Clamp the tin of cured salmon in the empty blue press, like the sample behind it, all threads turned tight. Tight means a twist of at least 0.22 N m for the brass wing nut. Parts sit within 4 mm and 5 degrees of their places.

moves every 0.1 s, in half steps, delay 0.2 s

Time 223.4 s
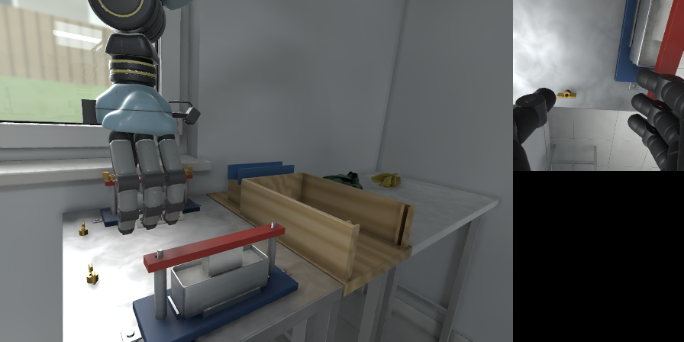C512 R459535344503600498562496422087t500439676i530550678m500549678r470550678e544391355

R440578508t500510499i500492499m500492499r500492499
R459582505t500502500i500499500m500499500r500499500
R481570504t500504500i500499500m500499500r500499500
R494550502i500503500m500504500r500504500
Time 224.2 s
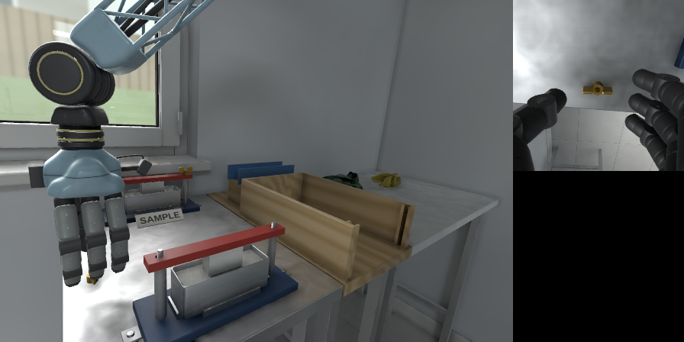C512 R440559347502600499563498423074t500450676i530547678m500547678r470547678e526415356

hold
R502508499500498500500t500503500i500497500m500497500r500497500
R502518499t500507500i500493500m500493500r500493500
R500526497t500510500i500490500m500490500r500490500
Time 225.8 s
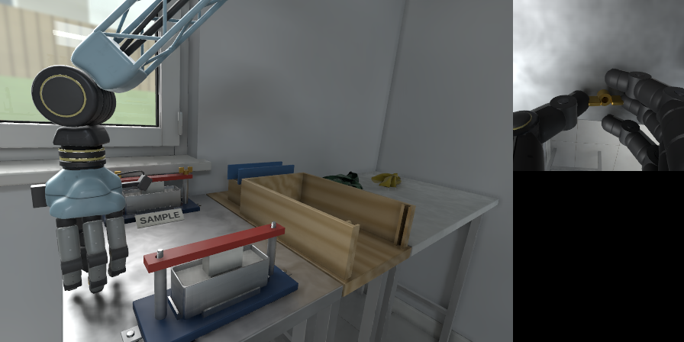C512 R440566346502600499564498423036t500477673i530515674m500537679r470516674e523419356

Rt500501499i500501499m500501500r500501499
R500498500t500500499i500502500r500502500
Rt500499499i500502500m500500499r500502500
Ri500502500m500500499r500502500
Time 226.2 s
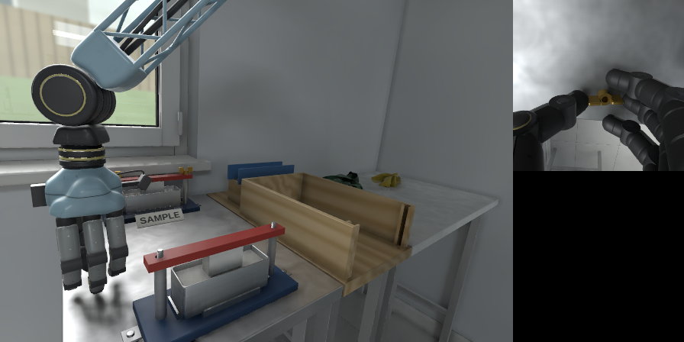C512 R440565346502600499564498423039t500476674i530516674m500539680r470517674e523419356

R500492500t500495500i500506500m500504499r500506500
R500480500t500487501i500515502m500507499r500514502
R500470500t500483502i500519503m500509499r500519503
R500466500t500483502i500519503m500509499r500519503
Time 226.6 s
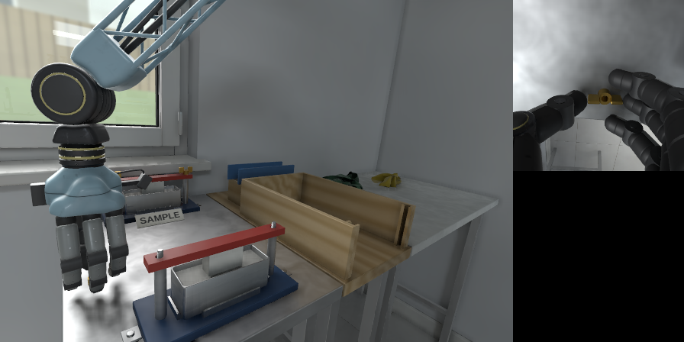C512 R440564346502600499564498423044t500473673i530521674m500541679r470521674e524419356

R500474500t500485502i500516502m500509500r500517502
Ri500511501
Rm500503500
Rt500497500i500503500m500499500r500503500
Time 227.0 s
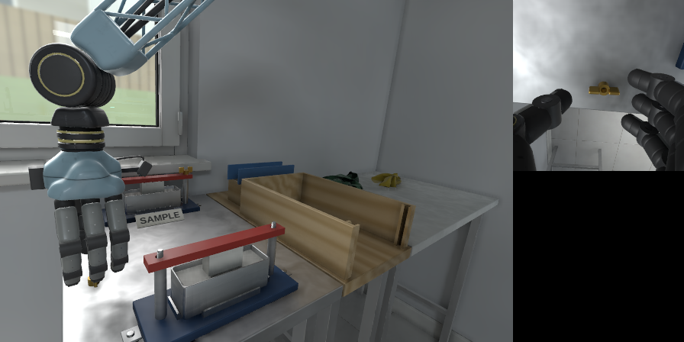C512 R440559346502600499564498423074t500455675i530543678m500552678r470543678e526415355

Rt500498500m500498500
R500500497t500502500i500498500r500498500
R505504494t500506500i500494500m500496500r500494500
R509512489t500509500i500491500m500493500r500491500
R509522491t500511500i500489500m500490500r500489500
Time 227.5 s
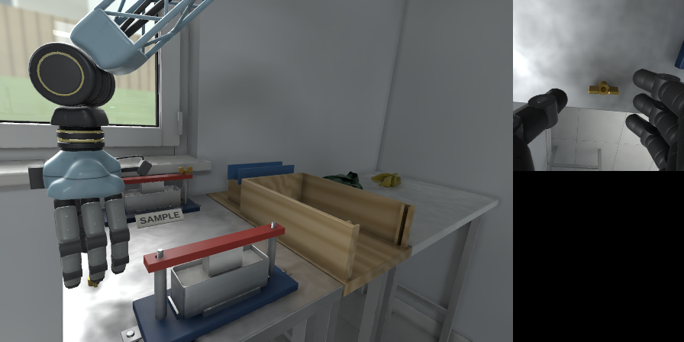C512 R440559346502600499564498423077t500452676i530546678m500552678r470546678e526415355

R504528495t500512500i500489500m500489500r500489500
R502528499t500512500i500488500m500488500r500488500
R502522499t500505500i500495500m500488500r500495500
Rt500505500i500495500m500488500r500495500
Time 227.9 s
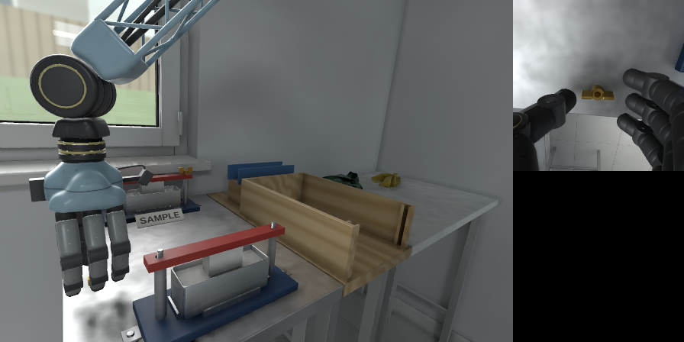C512 R441563345502600499564498423054t500463676i530534678m500541678r470534678e524416355

Rt500504499m500499499
Rt500513496i500493498m500497498r500493498
Rt500521493i500490497m500493497r500490497
Rt500520493i500490497m500489497r500490497
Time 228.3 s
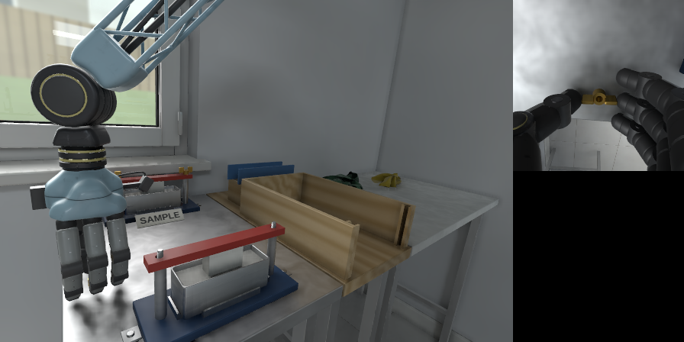C512 R441566344502600499564498423040t500468676i530528678m500532678r470528678e523418355

Rt500514496m500485497
Rt500508498i500497500m500486498r500497500
Rt500503499i500500501m500492499r500501500
R500498500t500499500i500502501m500499500
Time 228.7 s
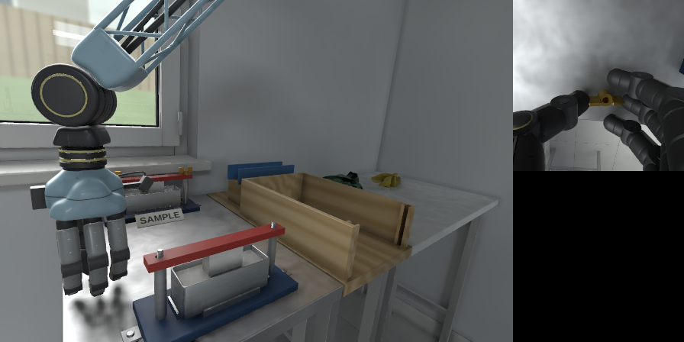C512 R441565344502600499564498423037t500478674i530517675m500538678r470517675e524418355

Ri500503500m500500499r500503500
Rt500499500i500503500
Ri500503500m500500499r500503501
Rt500499500i500503500m500501500
R500492500t500494500i500506500m500505500r500506501
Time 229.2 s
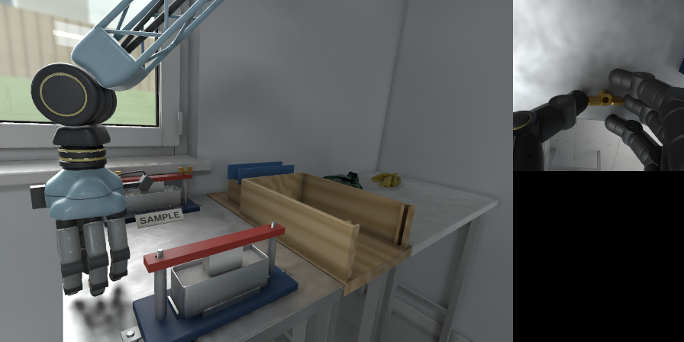C512 R441565344502600499564498423040t500476674i530520676m500539678r470520675e524417355

R500480500t500485501i500513501m500509500r500513501
R500470500t500483502i500516502m500510500r500517502
R501466502t500484501i500517502m500511500r500517501
R500474500t500486501i500515501m500510500r500515501
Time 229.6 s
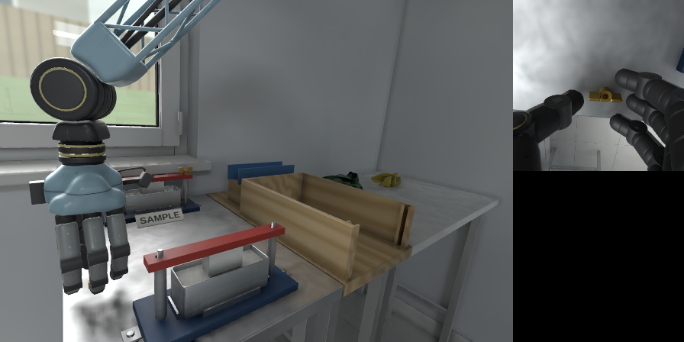C512 R441563344502600499564498423054t500468675i530529676m500545678r470529677e524416355

R500486500r500510500
Rt500494500i500506500m500502500
R500500500r500503500
Rt500498500m500498500
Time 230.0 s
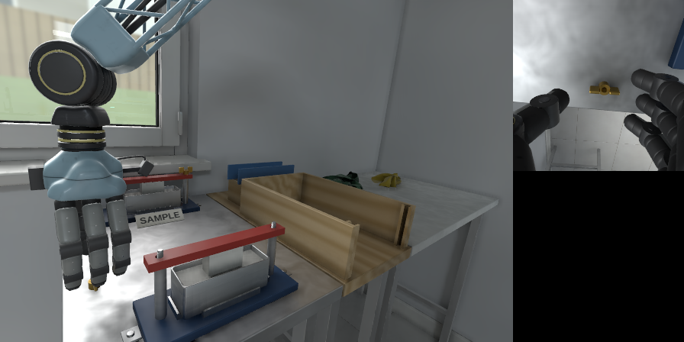C512 R441559345502600499564498423080t500453676i530546678m500556678r470546678e526413355

R502500499t500502500i500498500r500498500
R504506492500504500500t500506500i500494500m500495500r500494500
R508512487500506500500t500509500i500491500m500492500r500491500
R508522487t500511500i500489500m500490500r500489500
R505528494t500512500i500489500m500489500r500489500
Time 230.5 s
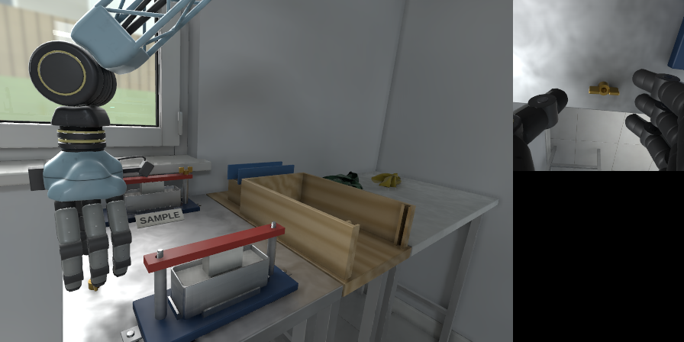C512 R441559344502600499563498423078t500452676i530545678m500554678r470545678e526413354

R504528499t500512500i500488500m500489500r500488500
R501522502t500505500i500495500m500488500r500495500
Rt500505500i500495500m500488500r500496500
R500504500t500501500i500499500m500498500r500500501
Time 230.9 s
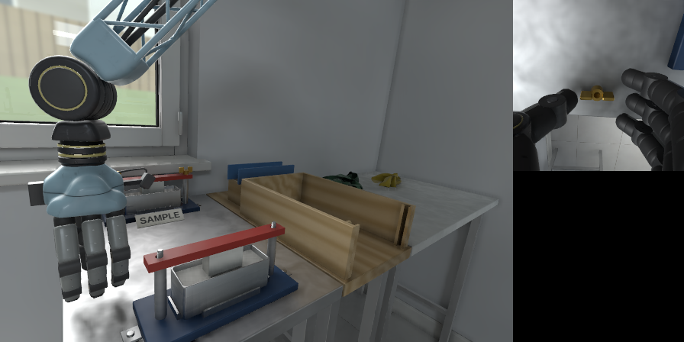C512 R443564342502600499562498422053t500465676i530532678m500541678r470532678e524415354

Rt500508498i500496499m500499499r500496499
Rt500517495i500491498m500495498r500491498
Rt500526491i500486496m500488497r500486496
Rt500521492m500487497
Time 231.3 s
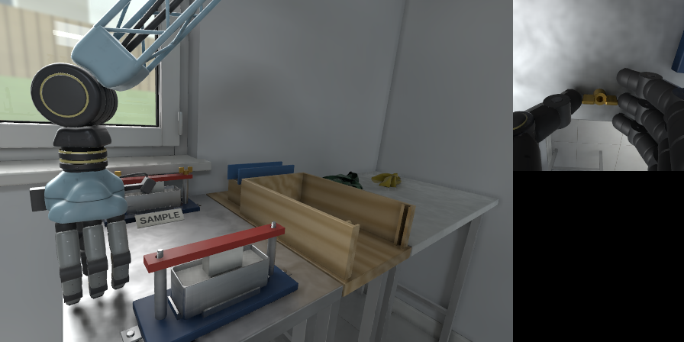C512 R443565343502600499562498422041t500469676i530528678m500534678r470529678e523416354

Rt500514495i500493498m500486497
R500490500t500505499i500500501m500485497r500500501
R500472500t500500501i500504502m500488498r500504502
R505446497t500498501i500506502m500489498r500505502
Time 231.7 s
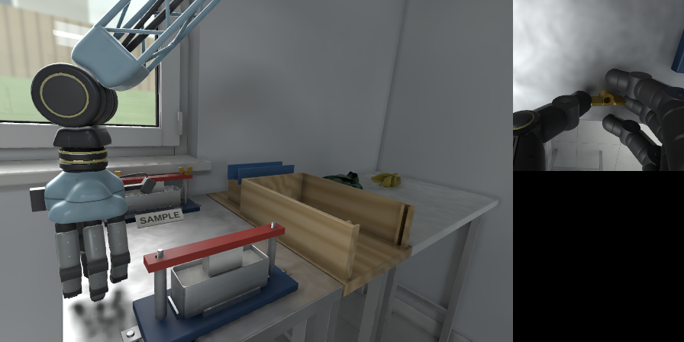C512 R443566343502600499562498422036t500480673i530515674m500540679r470516674e523416354

R515420494t500498501i500505502m500491499r500505502
R532406487t500499501i500504502m500493499
R551404476t500499500i500503501r500503501e559418497
R569414466497500500500m500496499e564418494
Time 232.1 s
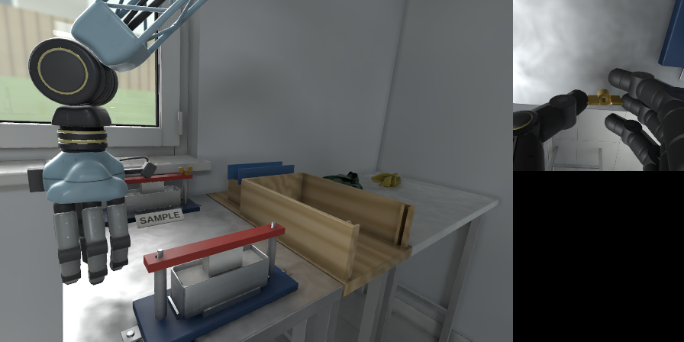C512 R444556342501600499562498422038t500475675i530520676m500537678r470520677e527409353

R583428461496500498500i500502500r500502500
R590442458t500501500
R591454455496500498500
R581468462r500501500
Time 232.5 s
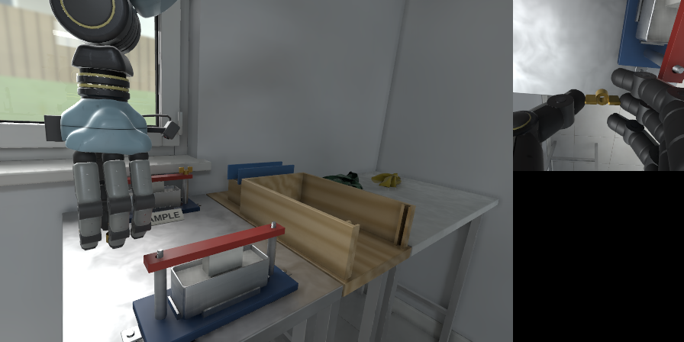C512 R457539336501600498562498422039t500473676i530523678m500535678r470523678e540392351

R564480472t500501500m500498500
R539490482498500497500i500501500
R516498491
hold
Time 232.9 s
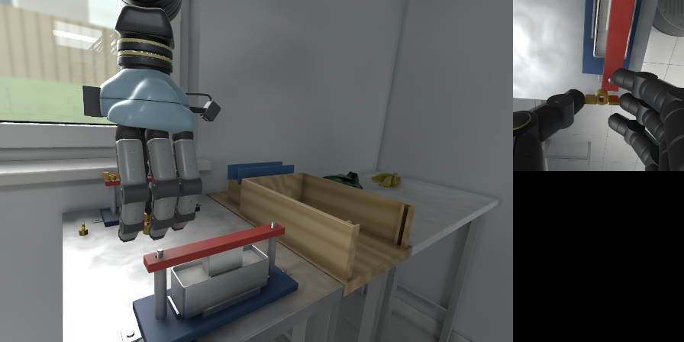C512 R473531328501600497562497422039t500472676i530524678m500535678r470524678e550379347

hold
hold
R503508500503500500500t500501500
R504518499
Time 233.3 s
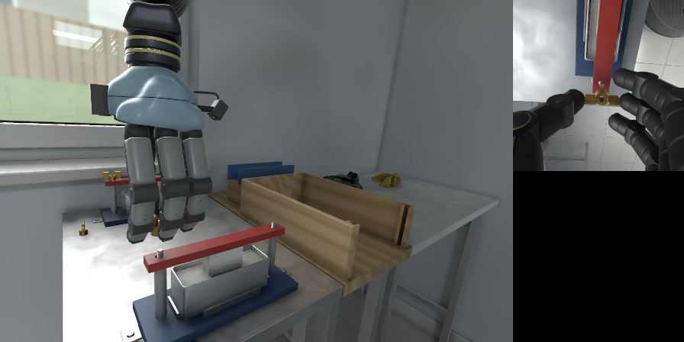C512 R475531327502600496562496422040t500472676i530524678m500535678r470524678e551379347

R505524497503500500500
R503526498503500500500
R502522499
R500514500
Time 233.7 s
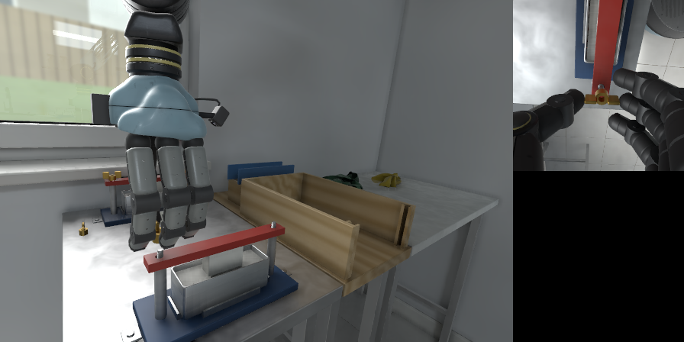C512 R475534327502600498562497422040t500472676i530525678m500535678r470524678e549380346

R499506498
R499504498
R499508498
R500510500500502500500
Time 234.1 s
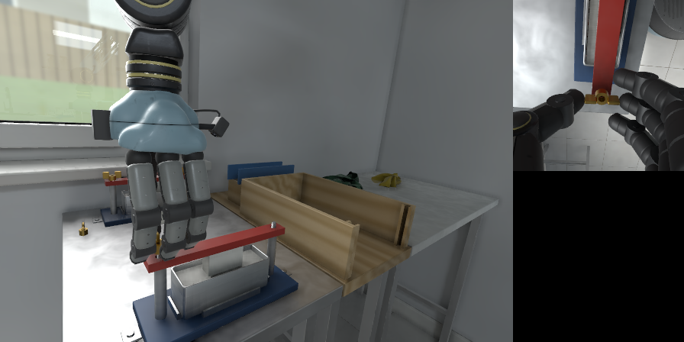C512 R475537327502600499562498422040t500472676i530525678m500535678r470524678e547381345

R501508502500512500500
R503504500500522500500
R503500500500532500500
R503500500500538500500
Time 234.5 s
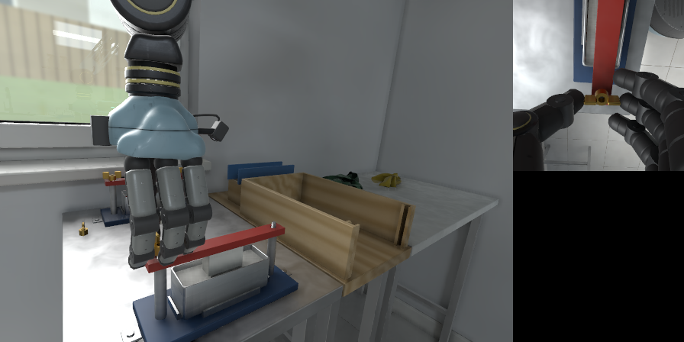C512 R475539326502600498560498420040t500472676i530525678m500534678r470524678e546382345

R503500500502536499500
R503500500502530499500
R500498500501518502500
hold
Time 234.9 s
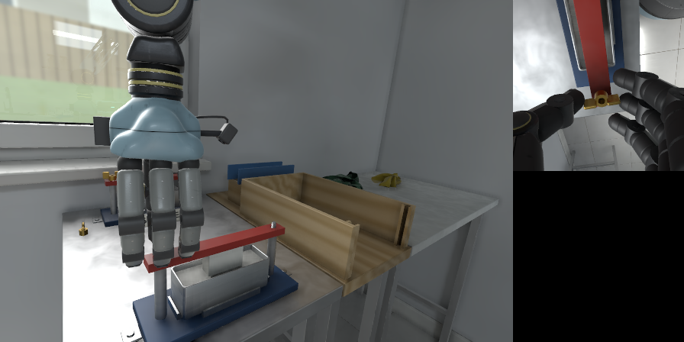C512 R476539327502600498539498408039t500471676i530525678m500534678r470524678e545380342

R500498500500500500500
R500500500
hold
Rt500500499i500501500r500502500
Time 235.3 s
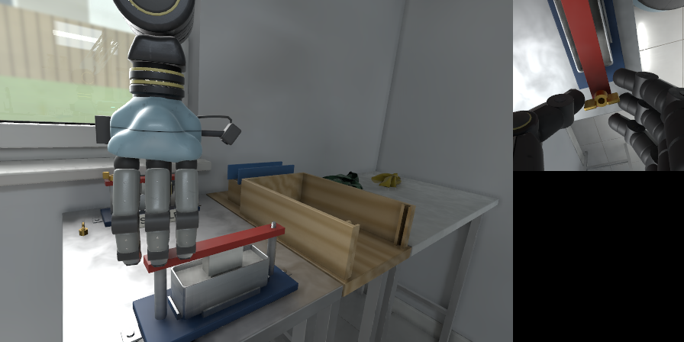C512 R476539327501600499531498405038t500472676i530525678m500533678r470524678e545379340

R500498500t500495500i500506501m500502500r500507501
R500496500t500489500i500512501m500505500r500512501
Rt500488500i500513500m500505500r500512500
hold
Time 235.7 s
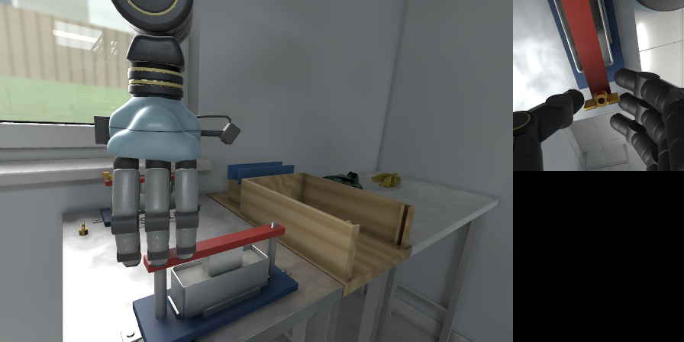C512 R476539327501600499532498405041t500470676i530528678m500534678r470528678e545379340

hold
R491498487
R475492461
R473490448
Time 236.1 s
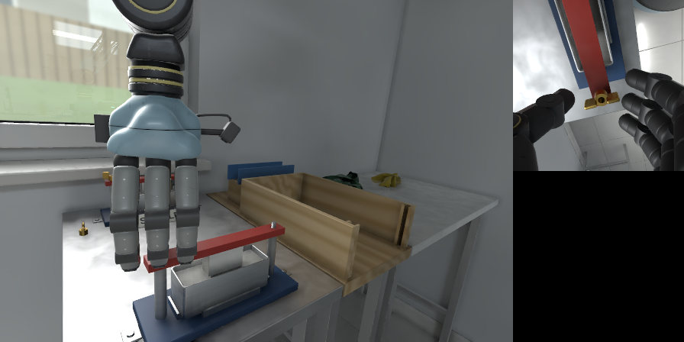C512 R476538327501600499532498405055t500460676i530539678m500538678r470538678e545379340

R487494450
R505498469
R513500484
R517500503
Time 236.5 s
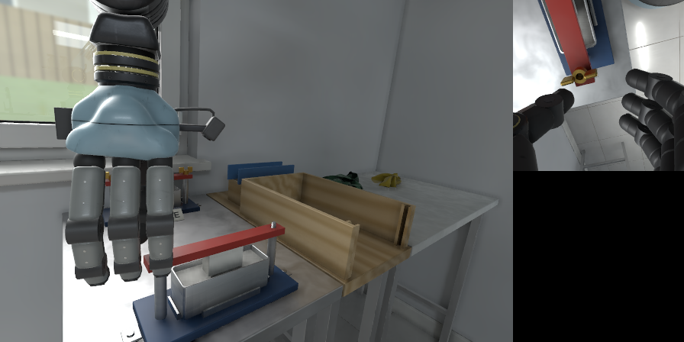C512 R471537318502600499532498405056t500459676i530539678m500538678r470538678e542379336

R521500527
R533500536
R545500525
R550500501
